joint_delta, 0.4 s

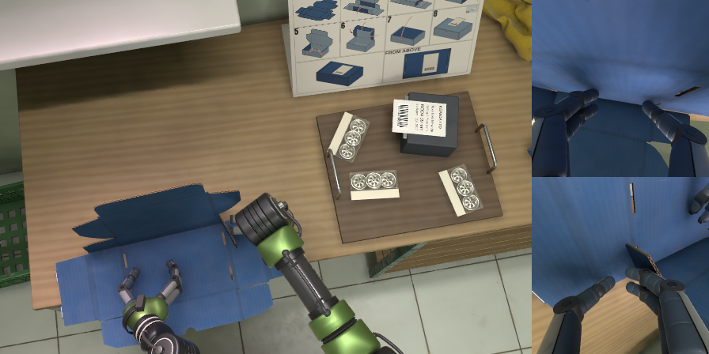R joints -24 13 77 -17 -90 -58, 546 2 37, 20 42 -89, 4 90 44, 14, tips 0 -16 146, 12 15 147, -12 15 147. L joints -13 -20 95 -61 -50 -28, 483 213 22, 79 -13 -60, 8 99 -11, 60, tips 0 39 146, 12 -38 147, -12 -38 147. Torso joints 691. Base. Camera 280 0 1354, 27 -4 -96, -17 -98 0

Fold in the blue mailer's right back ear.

R446590392506472461501t500499500i500502500m500500500 L499505486502500499502t500500499i500495501m500500499 B500500500
